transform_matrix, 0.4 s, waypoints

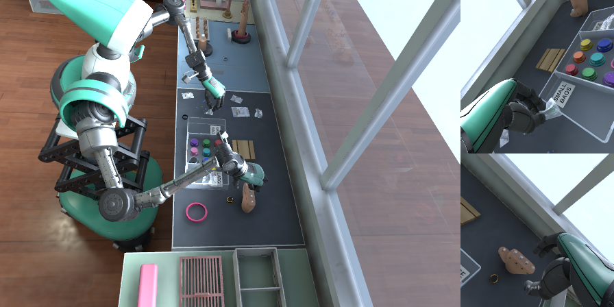R 580 -341 926, 0 1 -100, 97 26 0, 54, tips 15 12 124, 24 81 125, 7 81 125, -10 40 66, -21 39 60. L 459 93 845, 1 0 -100, -90 44 -1, 1, tips 16 -38 125, 24 -55 125, 7 -52 125, -10 -41 65, -21 -39 58. Base. Camera 398 -930 1827, 11 62 -78, 99 0 14
right matrix: -0.256 0.967 -0.005 0.580 0.967 0.256 0.006 -0.341 0.007 -0.003 -1.000 0.926; gripper: 0.054; thumb: 0.015 0.012 0.124; index: 0.024 0.081 0.125; middle: 0.007 0.081 0.125; ring: -0.010 0.040 0.066; little: -0.021 0.039 0.060
left matrix: -0.437 -0.899 0.013 0.459 -0.899 0.437 -0.003 0.093 -0.003 -0.013 -1.000 0.845; gripper: 0.001; thumb: 0.016 -0.038 0.125; index: 0.024 -0.055 0.125; middle: 0.007 -0.052 0.125; ring: -0.010 -0.041 0.065; little: -0.021 -0.039 0.058
base: 0.000 0.000 0.000

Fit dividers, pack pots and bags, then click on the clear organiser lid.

left matrix: -0.645 -0.764 0.004 0.420 -0.764 0.645 0.000 0.037 -0.002 -0.003 -1.000 0.832; gripper: 0.000; thumb: 0.015 -0.039 0.124; middle: 0.007 -0.051 0.125
